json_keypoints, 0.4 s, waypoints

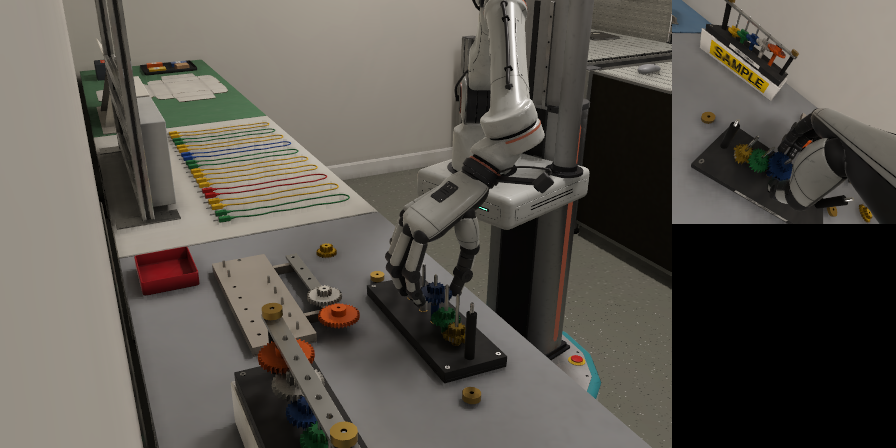R 616 375 882, 2 -1 -100, 95 -31 3, 49, tips 22 32 176, 30 102 178, 6 102 178, -17 97 173, -39 100 155. Base. Camera 1369 1073 1452, -56 -72 -40, -78 63 -3
{"arm": {"points": [613.1, 376.5, 1002.2, 583.2, 385.8, 881.3, 649.0, 364.5, 883.2], "thumb": [21.8, 31.7, 176.2], "index": [30.3, 102.4, 177.7], "middle": [5.6, 102.0, 177.7], "ring": [-17.4, 97.2, 172.6], "little": [-39.3, 100.2, 155.4]}, "base": [0.0, 0.0, 0.000]}

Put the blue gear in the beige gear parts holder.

{"arm": {"points": [615.6, 368.5, 1066.7, 592.5, 375.6, 946.0, 644.4, 358.7, 947.4], "thumb": [22.4, 38.4, 175.2], "index": [29.9, 96.9, 176.9], "middle": [5.6, 100.5, 177.4], "little": [-39.1, 100.6, 155.3]}, "base": [-0.1, -0.1, 0.000]}
